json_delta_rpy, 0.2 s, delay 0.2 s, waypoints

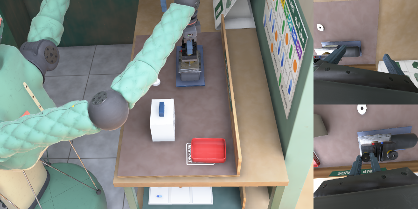R 684 387 189, 0 0 -100, -39 92 0, 26. L 533 619 238, 0 0 -100, 0 100 0, 110. Camera 1005 -724 1125, -27 62 -73, 95 31 -9

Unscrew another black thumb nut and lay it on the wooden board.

{"right": {"position": {"x": 0.4, "y": 0.4, "z": 0.3}, "rotation": {"roll": 0.0, "pitch": 0.1, "yaw": 40.5}, "grip": 0.00}, "left": {"position": {"x": 0.1, "y": 0.1, "z": 0.0}, "rotation": {"roll": 0.0, "pitch": -0.1, "yaw": 0.0}}}
